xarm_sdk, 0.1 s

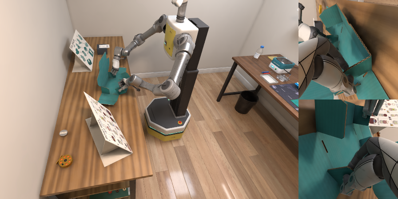R 608 -105 42, 46 0 -89, 2 100 2, 0, tips 18 40 122, 20 54 121, 7 49 68, -11 46 60. L 581 151 67, 73 -4 -68, 17 98 12, 0, tips 18 -40 122, 19 -58 124, 7 -47 80, -11 -43 71. Base. Camera 661 1278 1022, -22 -69 -69, -97 25 6
right.set_servo_cartesian([608.1, -104.9, 42.4, 179.0, 27.4, 178.3])
right.set_gripper_position(0)
right.move_thumb(18.0, 40.2, 122.0)
right.move_index(20.2, 54.1, 121.1)
right.move_middle(7.0, 49.2, 67.9)
right.move_ring(-10.9, 46.4, 60.0)
left.set_servo_cartesian([580.7, 150.6, 67.1, 169.9, 45.9, 162.6])
left.set_gripper_position(0)
left.move_thumb(17.9, -40.0, 122.4)
left.move_index(19.3, -57.7, 124.4)
left.move_middle(7.2, -46.6, 80.4)
left.move_ring(-10.6, -43.1, 71.4)
base.move(0.0, 0.0, 0.0)

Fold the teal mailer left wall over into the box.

right.set_servo_cartesian([607.6, -105.0, 36.2, 179.0, 27.0, 178.4])
right.move_thumb(21.0, 68.2, 106.0)
right.move_index(25.2, 34.0, 107.1)
right.move_middle(6.9, 49.3, 67.9)
right.move_ring(-10.9, 46.1, 59.8)
left.set_servo_cartesian([584.0, 147.5, 66.4, 170.2, 42.1, 162.8])
left.move_thumb(18.9, -50.0, 118.4)
left.move_index(21.3, -47.7, 118.4)
left.move_middle(7.2, -46.6, 78.4)
left.move_ring(-10.6, -44.1, 69.4)
